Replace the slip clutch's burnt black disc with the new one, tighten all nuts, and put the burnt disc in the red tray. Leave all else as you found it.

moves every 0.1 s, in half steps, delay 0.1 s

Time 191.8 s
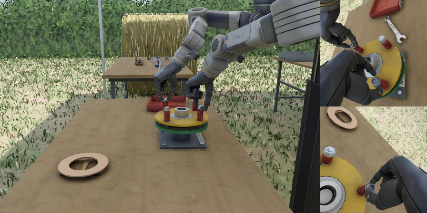C515 R506561514500600500404500472006t516532624i515562626m506544570r490540562l479540557e547486594 L537562486501600499551499414015t515474624i515432625m507456572r490459562l479461558e569491390

R504502501500444500500e514464517 L498498499502554501500r500500502l500500501e496492507
R504502501500448498500t500509498i502489497m500500498r499501498l500501498 L500498502502550501500m500500502r500500502
R504502501500450498500 L504498501500550500500
R504502501500452498500 L504498501500550500500m500500501r500501501e488544509
R502502501500452500500 L502498501500550500500
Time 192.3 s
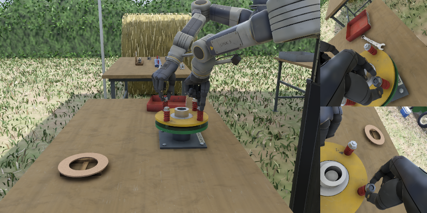C515 R506561514500600500430500428006t515532624i516562625m506544567r490542560l478541554e551478600 L537562485500600500504500400014t515474624i516432625m506457574r490459565l478461559e567490392

R502502501502448500500e508562523 L502500501500550500500
R502502501502446500500e508600523 L502500501500552500500e473524525
R504502501500446498500 L502498501500552500500
R504502501500442498500t500511497m500500499r500500499 L502500501500556500500
R504502501501428498500t500513496i502487496m500500498l500500499 L502502500498570500500e455508550
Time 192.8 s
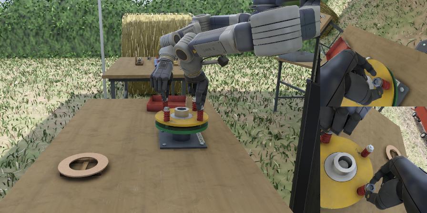C515 R506561514499600500473499404006t516532624i516561625m506544567r490542559l478541554e553493604 L537561486500600500456500410014t515474624i516432625m506457574r490460566l478461559e561497397

R504502501501414498500t500514495i502485495r500501498 L500500500498582500500
R504502499501402498500 L500498500500592500500e444494575
R504502501502394500500t500515495i503484495m500501498r500501498l500501499 L502500500500600500500
R504502501502390500500e449496391 L502500500500604500500e452488590
R504502501504392499500 L502498500500604500500
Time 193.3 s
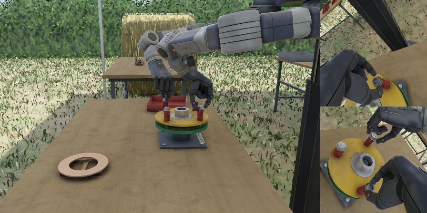C515 R506561514499600499557500418004t516533624i516560625m507545564r490543557l478541552e545503589 L537562486500600500404500474014t515474624i516432625m506457574r490460566l478461559e548498415

R504502501503424497500 L502498500499574502500
R504502501501466498500 L504500499498530500500e489492530
R504502501502492500500 L502500500
hold
Lt500499500
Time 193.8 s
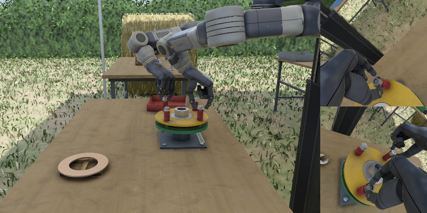C515 R506561514500600499587499451004t515533624i516560626m507545563r490543557l478542552e538501573 L537562486500600500401500517014t515474624i516432625m506457574r490460566l478461559e542495428

R504500501 Lt500495500i500503500
R504496501 L502500500500496502500
R504480501 L502500501500492502500t500496500i500503500
R504462501502502500500e499476502 L502498501500486500500t500496500i500503500
R514464513502524500500e510480543 L504498499500456500500t500496500i500503500
